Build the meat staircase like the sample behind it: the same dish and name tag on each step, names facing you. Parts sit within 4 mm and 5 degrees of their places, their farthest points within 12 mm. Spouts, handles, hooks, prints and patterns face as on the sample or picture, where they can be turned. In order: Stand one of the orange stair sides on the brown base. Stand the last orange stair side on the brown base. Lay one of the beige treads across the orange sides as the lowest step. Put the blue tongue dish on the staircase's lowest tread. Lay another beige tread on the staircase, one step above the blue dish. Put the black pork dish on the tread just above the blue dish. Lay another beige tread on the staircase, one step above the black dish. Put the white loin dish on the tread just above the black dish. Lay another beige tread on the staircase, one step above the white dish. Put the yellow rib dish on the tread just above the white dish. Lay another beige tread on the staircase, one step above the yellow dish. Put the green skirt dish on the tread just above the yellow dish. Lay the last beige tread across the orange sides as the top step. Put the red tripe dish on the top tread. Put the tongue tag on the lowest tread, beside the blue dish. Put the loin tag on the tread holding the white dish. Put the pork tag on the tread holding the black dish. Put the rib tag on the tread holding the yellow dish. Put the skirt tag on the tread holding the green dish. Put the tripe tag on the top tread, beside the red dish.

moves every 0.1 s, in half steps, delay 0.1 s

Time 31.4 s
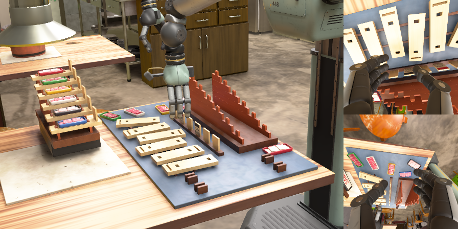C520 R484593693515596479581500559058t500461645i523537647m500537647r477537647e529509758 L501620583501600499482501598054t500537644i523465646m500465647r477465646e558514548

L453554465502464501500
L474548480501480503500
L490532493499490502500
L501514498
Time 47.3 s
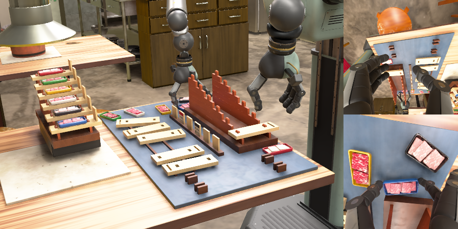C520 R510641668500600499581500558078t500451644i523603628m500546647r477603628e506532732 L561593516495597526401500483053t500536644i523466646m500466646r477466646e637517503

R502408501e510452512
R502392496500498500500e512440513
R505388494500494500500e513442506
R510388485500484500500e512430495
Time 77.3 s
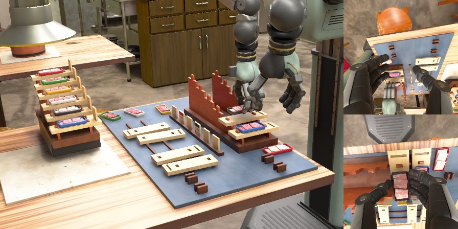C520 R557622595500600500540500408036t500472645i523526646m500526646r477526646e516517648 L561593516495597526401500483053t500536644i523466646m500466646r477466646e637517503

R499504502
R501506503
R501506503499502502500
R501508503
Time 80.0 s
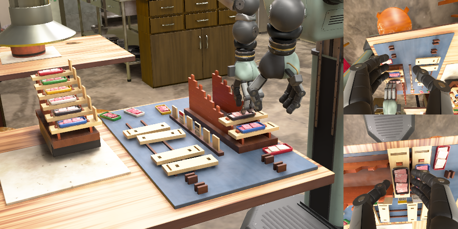C520 R554620594499600499539500408047t500467645i523531647m500531647r477532647e515516649 L561593516495597526401500483053t500536644i523466646m500466646r477466646e637517503

R402480504500506500500e481482542
R393502504500506500500e481494538
R391512503500504500500e483508529
R393522504500504500500e487512521
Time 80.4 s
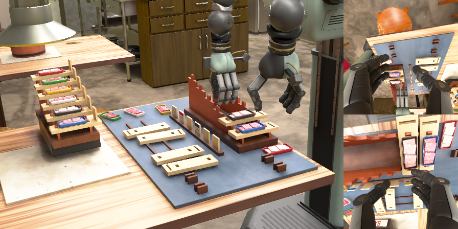C520 R534614595500600499536500407047t500467645i523531647m500531647r477532647e511511659 L561593516495597526401500483053t500536644i523466646m500466646r477466646e637517503

R397528504500506500500
R397532504500506500500
R402538504500506500500
R404544503
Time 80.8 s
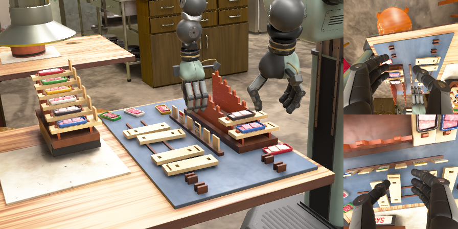C520 R511620595500600500533500405047t500467645i523531647m500532647r477532647e508515662 L561593516495597526401500483053t500536644i523466646m500466646r477466646e637517503

R415544504499504502500
R442540504
R467534503499502502500
R487520503
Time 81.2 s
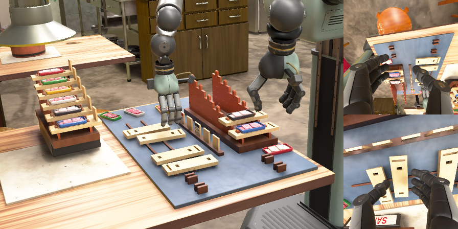C520 R493630595500600500530500405047t500467645i523531647m500532647r477532647e507523661 L561593516495597526401500483053t500536644i523466646m500466646r477466646e637517503

hold
hold
hold
R501506503t500498500i500501500m500501500r500501500
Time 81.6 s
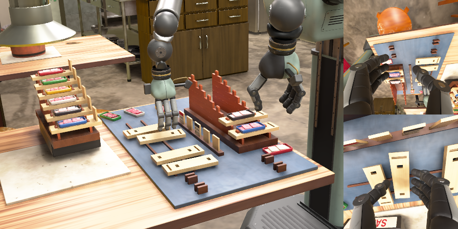C520 R491632595500600500529500404047t500467645i523531647m500532647r477532647e507525660 L561593516495597526401500483053t500536644i523466646m500466646r477466646e637517503

R501516503t500496500i500504500m500504500r500504500
R502526501
R500530500e509518482
R501530503502500501500r500501500
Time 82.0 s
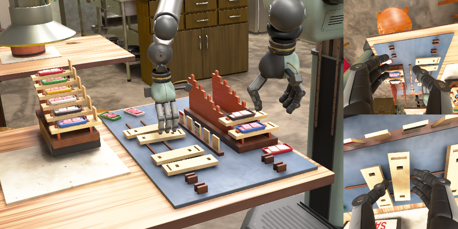C520 R491636595500600500529500404052t500465645i523534647m500534647r477534647e508527659 L561593516495597526401500483053t500536644i523466646m500466646r477466646e637517503

R501524503
R503518504
R501512503
R501506503
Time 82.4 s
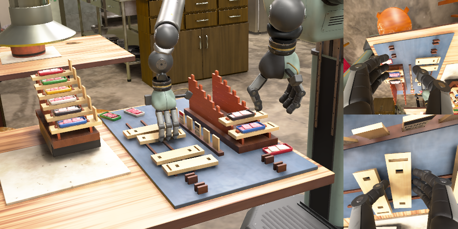C520 R491642595499600501529501404054t500463645i523535647m500535647r477535647e509530657 L561593516495597526401500483053t500536644i523466646m500466646r477466646e637517503

hold
hold
hold
Rt500503500i500497500m500497500r500496500
Rt500505500i500495500m500495500r500495500
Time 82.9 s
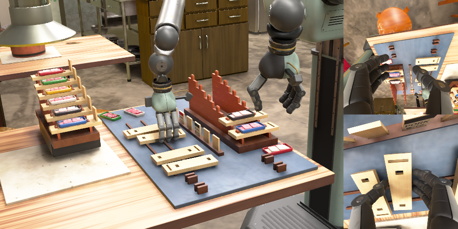C520 R491643595499600501529501404054t500463645i523535647m500535647r477535647e509531657 L561593516495597526401500483053t500536644i523466646m500466646r477466646e637517503

Rr500495500
Rt500505500i500495500m500495500r500495500
Rt500499500i500499500m500499500r500499500
Rt500508498i500496499m500496499r500496499
Rt500517496i500493498m500493498r500492498
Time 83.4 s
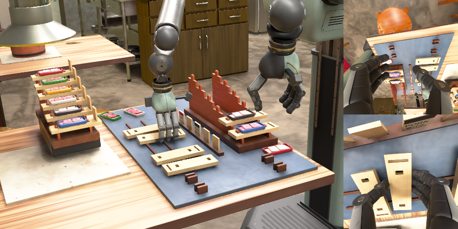C520 R491643595499600501529501404048t500465645i523531647m500531647r477531647e509531657 L561593516495597526401500483053t500536644i523466646m500466646r477466646e637517503

Rt500524493i500489497m500489497r500489497
R501488503
R501472503i500488498m500489498r500488498
R505448503
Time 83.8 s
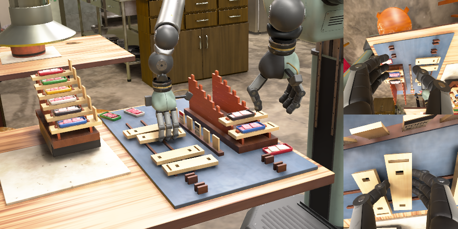C520 R491641595499600501529501404045t500468644i523530646m500530646r477530646e509530657 L561593516495597526401500483053t500536644i523466646m500466646r477466646e637517503

R511426505
R523412507498498499500
R539408511e497440523
R557414515501496498500e501438525
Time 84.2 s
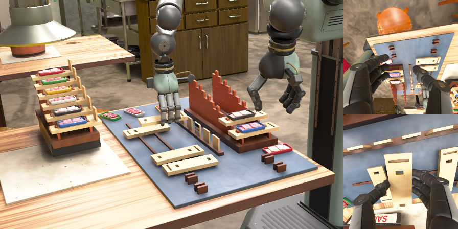C520 R496623596499600500530500405045t500468644i523530647m500530646r477530647e507518663 L561593516495597526401500483053t500536644i523466646m500466646r477466646e637517503

R573426519e502448523
R587444523500496500500e502460523
R593456524500494500500
R599472525501494498500
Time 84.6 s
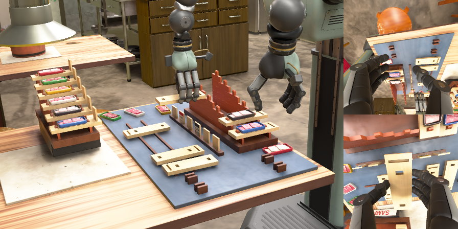C520 R511611600499600500533500406045t500468644i523530647m500530646r477530647e507509668 L561593516495597526401500483053t500536644i523466646m500466646r477466646e637517503

R601486526501494498500
R601498526500494500500
R604506525500494500500e505504482
R600516524e507508472
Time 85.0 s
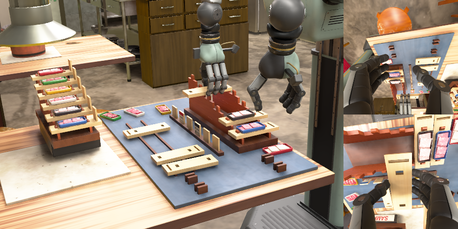C520 R533609605499600500537500407045t500468644i523530647m500530646r477530647e507507669 L561593516495597526401500483053t500536644i523466646m500466646r477466646e637517503

R589526523501496498500e507516468
R570532517
R541532512
R519526507498498499500
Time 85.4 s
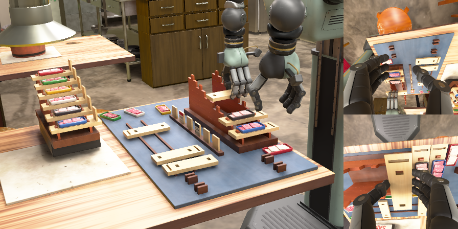C520 R550615609500600500539500408045t500468644i523530647m500530646r477530647e509510662 L561593516495597526401500483053t500536644i523466646m500466646r477466646e637517503

R506512505
hold
hold
hold
R502500501
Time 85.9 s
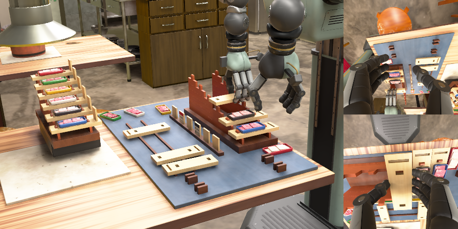C520 R551617609500600500540500408045t500468644i523530647m500530646r477530647e509513661 L561593516495597526401500483053t500536644i523466646m500466646r477466646e637517503

R502504501
R503508504
R503508504
R502508501499500502500
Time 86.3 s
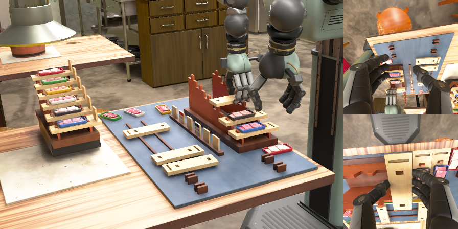C520 R551619609500600500540500408045t500468644i523530647m500530646r477530647e509514660 L561593516495597526401500483053t500536644i523466646m500466646r477466646e637517503

R502508501
R501508503
R501508503
R501510503
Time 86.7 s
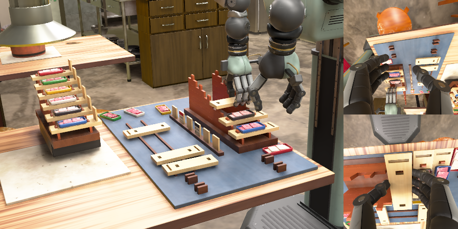C520 R551621609500600500540500408045t500468644i523530647m500530646r477530647e509515660 L561593516495597526401500483053t500536644i523466646m500466646r477466646e637517503

R501510503
R501508503
R501508503
R501510503
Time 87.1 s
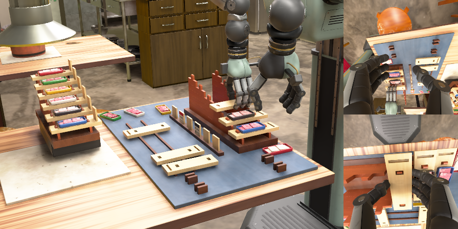C520 R551623609500600500540500408045t500468644i523530647m500530646r477530647e509517659 L561593516495597526401500483053t500536644i523466646m500466646r477466646e637517503

R502510501
R502506501
hold
R501498503
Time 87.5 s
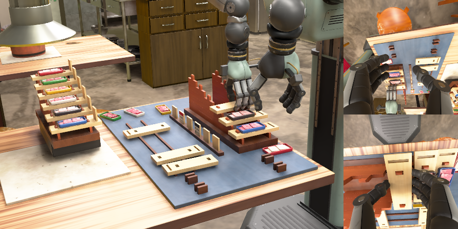C520 R552624609500600499540499408045t500468644i523530646m500530646r477530647e509518659 L561593516495597526401500483053t500536644i523466646m500466646r477466646e637517503

hold
hold
hold
hold
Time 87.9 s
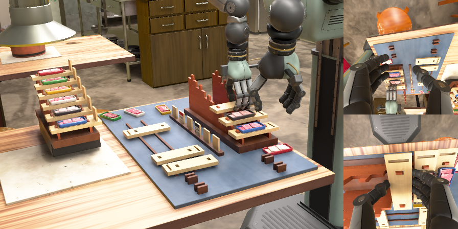C520 R551624609500600500540500408045t500468644i523530647m500530646r477530647e509518659 L561593516495597526401500483053t500536644i523466646m500466646r477466646e637517503

hold
Rt500511498i500494499m500494499r500494499
Rt500499500i500499500m500499500r500499500
Ri500501500m500501500r500501500
hold
Rt500501500i500501500m500501500r500501500
Rt500499500i500502500m500502500r500502500
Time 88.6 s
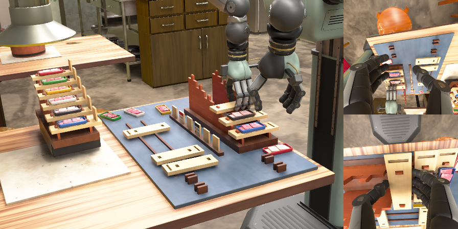C520 R551624609500600500540500408048t500465645i523532647m500532647r477531647e509518659 L561593516495597526401500483053t500536644i523466646m500466646r477466646e637517503

Rt500498500i500503500m500503500r500503500
Rm500502500r500502500
Rr500502500
Rm500501500
R501490503
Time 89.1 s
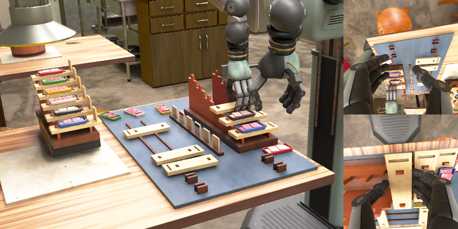C520 R552624609500600500540500408052t500464645i523534647m500534647r477534647e509518659 L561593516495597526401500483053t500536644i523466646m500466646r477466646e637517503

R501472503
R489450508500494500500
R470434519502484501500
R451432531502470501500
